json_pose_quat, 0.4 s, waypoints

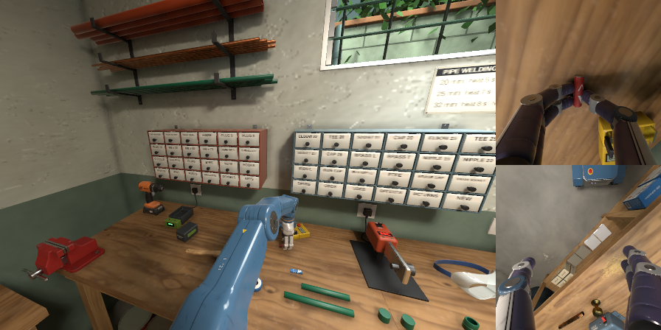R 662 -226 217, 1 0 -100, 0 100 0, 126, tips 0 -75 146, 12 74 147, -12 74 147. L 599 608 17, 3 7 -100, 39 92 7, 9, tips 0 13 145, 12 -13 146, -12 -13 146. Camera 122 82 620, 45 85 -27, 88 -47 -2
{"right": {"position": [0.662, -0.226, 0.217], "rotation": [0.004, 0.000, 1.000, 0.000], "gripper": 0.126, "thumb": [0.000, -0.075, 0.146], "index": [0.012, 0.074, 0.147], "middle": [-0.012, 0.074, 0.147]}, "left": {"position": [0.599, 0.608, 0.017], "rotation": [0.006, 0.202, 0.979, 0.037], "gripper": 0.009, "thumb": [0.000, 0.013, 0.145], "index": [0.012, -0.013, 0.146], "middle": [-0.012, -0.013, 0.146]}}

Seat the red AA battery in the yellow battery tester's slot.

{"right": {"position": [0.663, -0.225, 0.217], "rotation": [0.003, 0.000, 1.000, 0.000]}, "left": {"position": [0.601, 0.609, 0.061], "rotation": [0.042, 0.096, 0.993, 0.060], "gripper": 0.000, "thumb": [0.000, 0.005, 0.142], "index": [0.012, -0.006, 0.144], "middle": [-0.012, -0.007, 0.144]}}
